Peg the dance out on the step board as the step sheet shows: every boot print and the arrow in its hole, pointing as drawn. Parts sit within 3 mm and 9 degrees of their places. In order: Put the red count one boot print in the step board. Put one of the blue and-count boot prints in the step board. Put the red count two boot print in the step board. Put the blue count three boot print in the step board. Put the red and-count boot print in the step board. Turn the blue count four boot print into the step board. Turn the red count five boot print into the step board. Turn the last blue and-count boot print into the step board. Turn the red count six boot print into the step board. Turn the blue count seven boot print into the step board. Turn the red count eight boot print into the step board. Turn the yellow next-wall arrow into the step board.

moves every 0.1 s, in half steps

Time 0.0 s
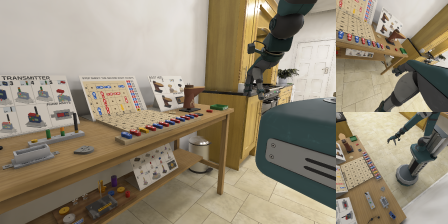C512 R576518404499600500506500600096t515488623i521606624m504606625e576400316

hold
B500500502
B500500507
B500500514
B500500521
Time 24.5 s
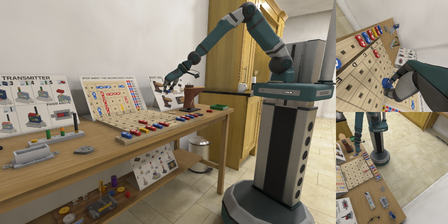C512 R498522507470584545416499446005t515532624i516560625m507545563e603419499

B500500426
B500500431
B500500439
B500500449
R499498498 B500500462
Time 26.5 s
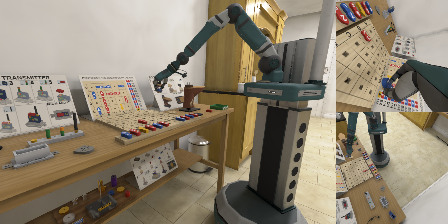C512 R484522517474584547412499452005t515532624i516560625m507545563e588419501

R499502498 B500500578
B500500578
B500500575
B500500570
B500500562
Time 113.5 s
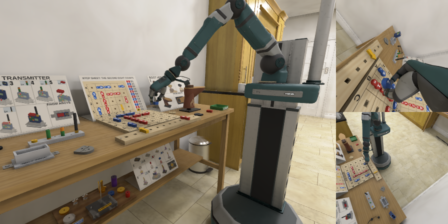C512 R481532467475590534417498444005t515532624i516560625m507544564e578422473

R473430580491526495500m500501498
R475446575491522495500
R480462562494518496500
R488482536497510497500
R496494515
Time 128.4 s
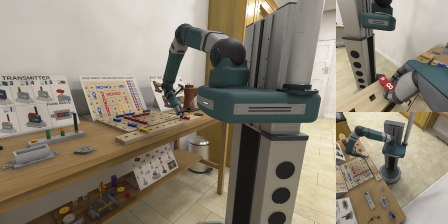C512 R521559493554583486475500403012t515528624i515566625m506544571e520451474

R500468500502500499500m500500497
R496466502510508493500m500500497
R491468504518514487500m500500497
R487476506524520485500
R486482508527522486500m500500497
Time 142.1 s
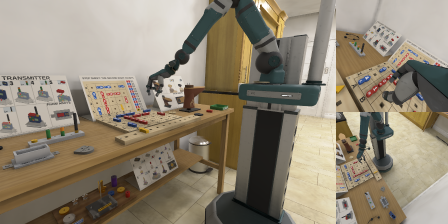C512 R479524471481596481409490540016t515525624i515569625m506543574e575412465

hold
hold
R494506476505488498500
R487514451513476494500
R483526438516468493500
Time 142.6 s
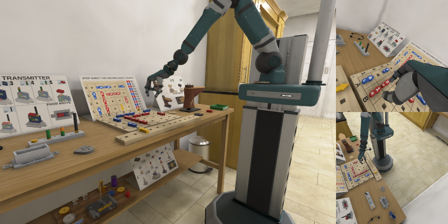C512 R478526467485598484406491532016t515525624i515569625m506543574e573413464

R481536434518466492500
R480542432519464494500
R481546429517466494500
R483548429517466494500
R483552429518466496500
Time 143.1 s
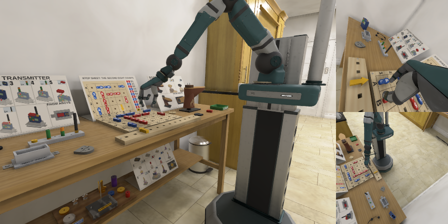C512 R473537450494600497400494500016t515525624i515569625m506543574e563420458

R482554431518466496500
R482556431516466497500
R486556439514470498500
R489552452510478498500
R494532472506488499500
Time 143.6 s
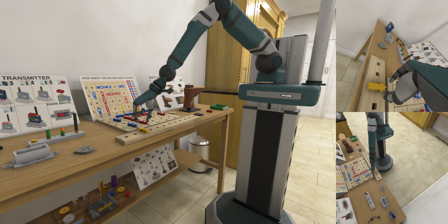C512 R469551435497599510404500472016t515525624i515569625m506543574e553431450

R500512489
hold
R502498499500500500500
hold
hold
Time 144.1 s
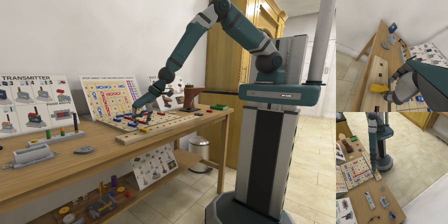C512 R469553434497599511405500470016t515525624i515569625m506543574e553432449

R499520498
R499536498
R499536498
R500522500t500503500i500496500
R500510500
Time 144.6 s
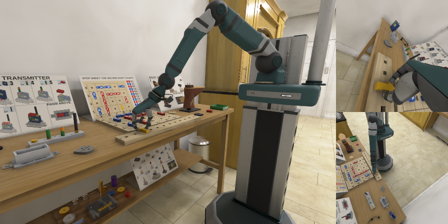C512 R469559434497599511405500470014t515526624i516568625m506543574e550436449

R500504500t500503500
R500502500t500503500i500496500
Ri500496500
Rt500498500i500498500
Rt500502499i500498499
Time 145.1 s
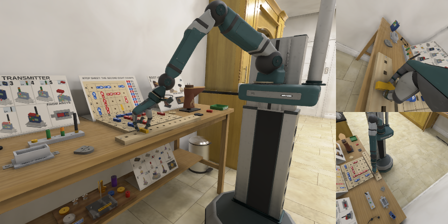C512 R469559434496599511405500470011t515528624i516564625m506543574e549436449

Rt500504499i500497499m500500497
R500496500
R500488500i500496499m500500497
R500478500m500500497
R501468502499502498500m500500497
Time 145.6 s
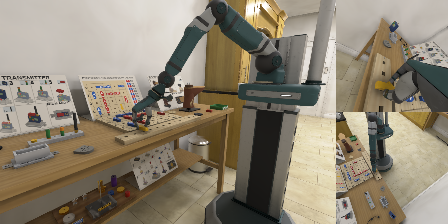C512 R469556434497599511405500470010t515529624i515564625m507543570e550435449

R502466510495510494500t500504499i501496499m500500497
R504468518490520487500m500500497
R504476524487528482500
R503482527487530482500
R504488529487530482500
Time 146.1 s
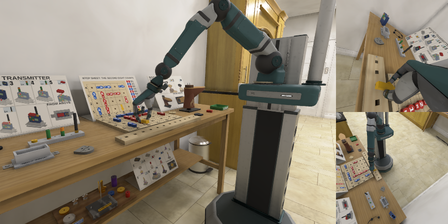C512 R471550439510599500401510490009t515529624i516564625m507543566e553430452

R506490528487532482500
R506492528487532482500
R504492529490532483500
R506494528490532483500
R506494528490532483500
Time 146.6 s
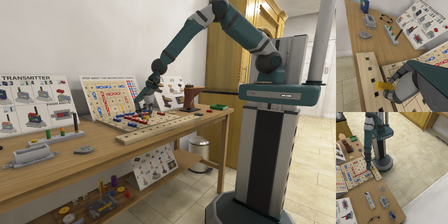C512 R472548444523596486404525514009t515529624i516564625m507543566e553430455

R506496528490532483500
R506496528492532482500
R507496530493532484500
R507496530493534484500
R508496527493534484500
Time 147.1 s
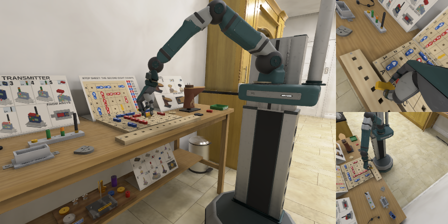C512 R475547452531590469419542541009t515529624i516564625m507543566e552431459

R508496527494534483500
R508498527494534483500
R508498527495534485500
R508498527497534484500
R508498527497532484500
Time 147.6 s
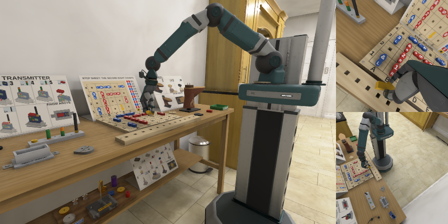C512 R477546457532584456440554559009t515529624i516564625m507543566e551433463

R508500527497532484500
R508498527499534483500
R509498525499534483500
R509500525499534483500
R510500526501534482500
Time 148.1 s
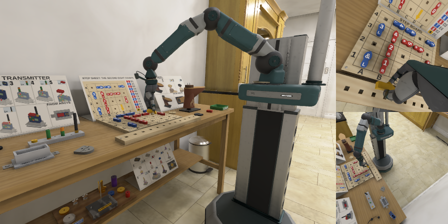C512 R479545464528578444473562573009t515529624i516564625m507543566e549436466

R510500526501534482500
R509500525501534482500
R509498525503534483500
R509500525503534483500
R511500524503532481500
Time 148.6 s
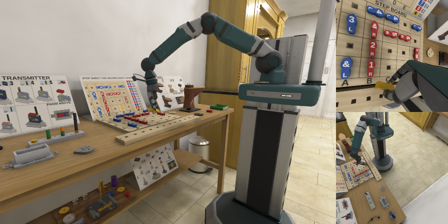C512 R481545471522575438506563578009t515529624i516564625m507543566e547440470

R509500525504532480500
R508500523505532482500
R510500522505532482500
R511500524507532481500
R511502524507532481500
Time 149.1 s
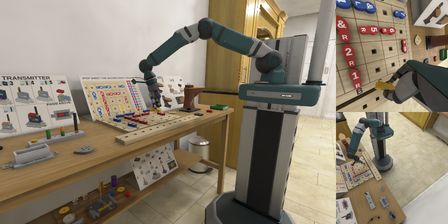C512 R484545477515575436539555574009t515529624i516564625m507543566e544445474

R508502523509532481500
R508502523508532479500
R508502523508530479500
R511502524511530480500
R511502524511530480500
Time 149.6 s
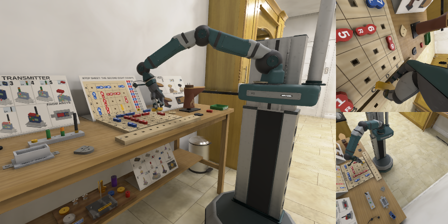C512 R486546484511578438568540562009t515529624i516564625m507543566e542452477

R508502523511530480500
R508504523512528479500
R508506523512528477500
R509506525513528476500
R508508523514528478500i500495499m500501499
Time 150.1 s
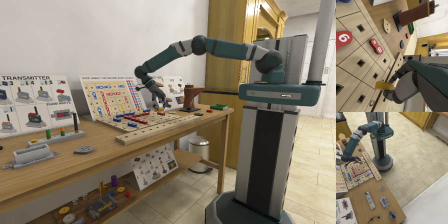C512 R488547491511583445588518545009t515529624i516564625m507543566e539463481

R508510523514526478500t501505499i501494499
R508518523514524478500m500501498
R507524521512522479500t501506499i501494498
R504518514508514488500t501507499i501493498
R502508504t501509498i501492497m500500499
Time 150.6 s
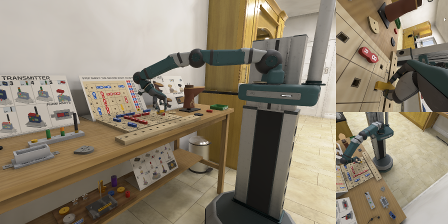C512 R490551496515586451596500529009t516529624i516563625m507545564e537478484

R502500499500500500500i501492498
Rt500509498
R499500498m500501499
R498500496i501491498 B500500499
B500500497
